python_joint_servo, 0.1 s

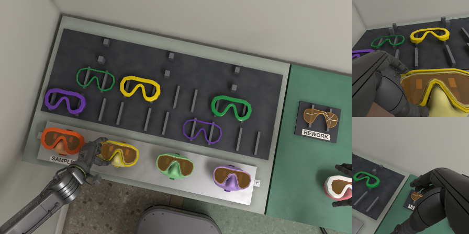R joints 125 83 -106 109 -75 62 -146, 483 -318 293, -1 46 -89, 100 3 0, 81, tips 12 -9 104, 18 87 105, 3 88 106, -10 88 102, -23 85 88. L joints 96 94 -118 126 49 -33 84, 443 328 72, 16 -48 -86, -93 -37 3, 40, tips 12 -4 104, 13 -76 105, 5 -38 53, -9 -36 47, -18 -35 42. Torso joints 654. Base. Camera 446 114 1146, 14 2 -99, 21 -98 1
right.servo_j([2.179, 1.456, -1.844, 1.908, -1.311, 1.084, -2.546])
right.gripper.move(0.081)
right.move_thumb(0.012, -0.009, 0.104)
right.move_index(0.018, 0.087, 0.105)
right.move_middle(0.003, 0.088, 0.106)
right.move_ring(-0.010, 0.088, 0.102)
right.move_little(-0.023, 0.085, 0.088)
left.servo_j([1.681, 1.644, -2.063, 2.200, 0.853, -0.569, 1.470])
left.gripper.move(0.040)
left.move_thumb(0.012, -0.004, 0.104)
left.move_index(0.013, -0.076, 0.105)
left.move_middle(0.005, -0.038, 0.053)
left.move_ring(-0.009, -0.036, 0.047)
left.move_little(-0.018, -0.035, 0.042)
torso.move(0.654)
base.move(0.000, 0.000, 0.000)

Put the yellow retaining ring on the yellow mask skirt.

right.move_index(0.018, 0.086, 0.105)
right.move_ring(-0.010, 0.089, 0.102)
right.move_little(-0.023, 0.086, 0.087)
left.gripper.move(0.043)
left.move_thumb(0.012, -0.001, 0.104)
left.move_index(0.013, -0.078, 0.105)
left.move_ring(-0.009, -0.036, 0.046)
